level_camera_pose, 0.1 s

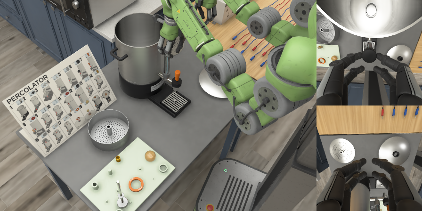R 218 986 1217, 0 100 0, 75 0 -67, 12, tips 19 -14 146, 18 14 147, -18 14 147, -18 -14 146. L 59 928 952, 0 100 0, 64 0 76, 29, tips 18 23 146, 18 -23 147, -18 -19 145, -18 19 145. Base. Camera 1256, 1 81 59, 100 -1 0
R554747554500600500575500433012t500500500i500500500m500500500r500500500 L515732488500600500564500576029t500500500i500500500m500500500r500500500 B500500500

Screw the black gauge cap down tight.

L514732487500600500586500551013t500484494i500524490m500519492r500481492
